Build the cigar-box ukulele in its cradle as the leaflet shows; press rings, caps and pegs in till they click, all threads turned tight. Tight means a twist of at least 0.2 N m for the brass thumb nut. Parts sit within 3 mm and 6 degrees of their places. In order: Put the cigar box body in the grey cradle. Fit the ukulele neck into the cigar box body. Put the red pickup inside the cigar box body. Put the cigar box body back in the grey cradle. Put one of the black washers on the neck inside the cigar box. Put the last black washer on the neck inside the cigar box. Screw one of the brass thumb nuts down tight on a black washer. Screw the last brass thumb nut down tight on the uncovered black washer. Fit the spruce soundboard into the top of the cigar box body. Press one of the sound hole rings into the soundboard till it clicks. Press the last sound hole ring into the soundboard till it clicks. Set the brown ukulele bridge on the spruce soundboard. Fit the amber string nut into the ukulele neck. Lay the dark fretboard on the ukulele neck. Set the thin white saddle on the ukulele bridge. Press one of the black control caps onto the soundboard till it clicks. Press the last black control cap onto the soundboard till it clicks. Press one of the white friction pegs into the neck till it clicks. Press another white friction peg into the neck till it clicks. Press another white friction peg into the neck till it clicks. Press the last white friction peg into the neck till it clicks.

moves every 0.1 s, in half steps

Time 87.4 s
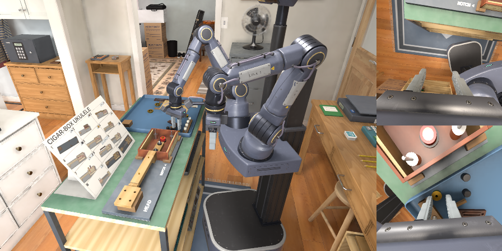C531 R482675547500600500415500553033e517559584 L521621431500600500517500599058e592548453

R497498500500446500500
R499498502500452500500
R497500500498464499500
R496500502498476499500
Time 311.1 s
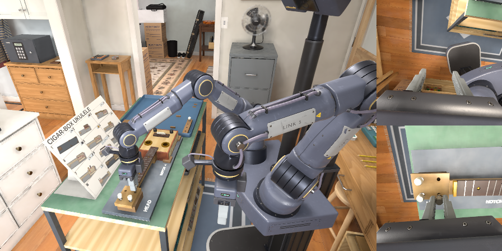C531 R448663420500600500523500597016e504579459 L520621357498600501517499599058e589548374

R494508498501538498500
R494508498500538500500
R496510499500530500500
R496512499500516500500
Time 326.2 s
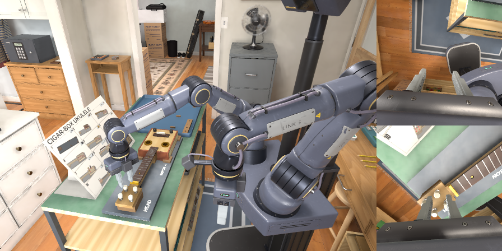C531 R440657423500600500573500568037e501584457 L520622357498600501517499599058e589548374

R547422514500500500500
R574432523501500498524
R593446527
R597462530501500498522
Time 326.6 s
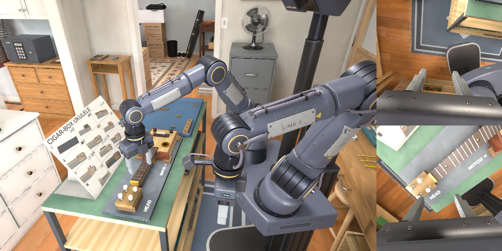C531 R457644428500600500573500568075e514567462 L520622357498600501517499599058e589548374

R592470529
R576476525501500498508
R554482517
R535490510
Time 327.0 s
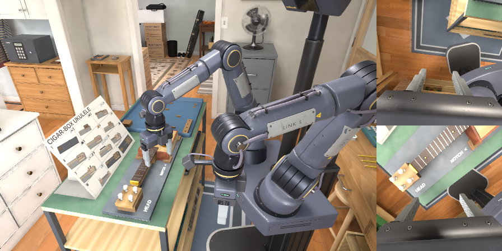C531 R472639433500600500573500568090e527556470 L520622357498600501517499599058e589548373

R515496506
hold
R494500501500500500500
hold
R497502500
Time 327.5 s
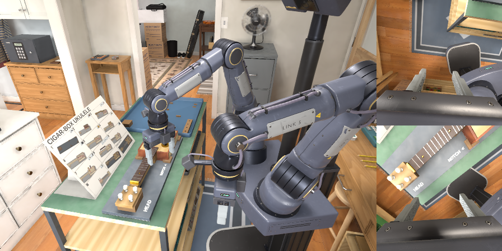C531 R474638433500600500573500568090e529554472 L520622357498600501517499599058e589548373

hold
R496502499
hold
hold
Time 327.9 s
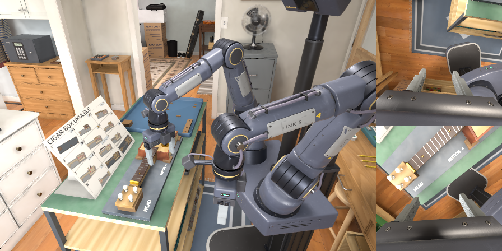C531 R474638433500600500573500568090e529554472 L520622357498600501517499599058e589548373

hold
hold
hold
hold
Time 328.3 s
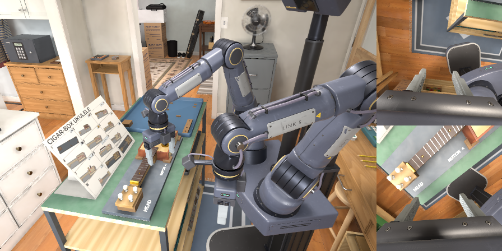C531 R474638433500600500573500568090e529554472 L520622357498600501517499599058e589548373

done
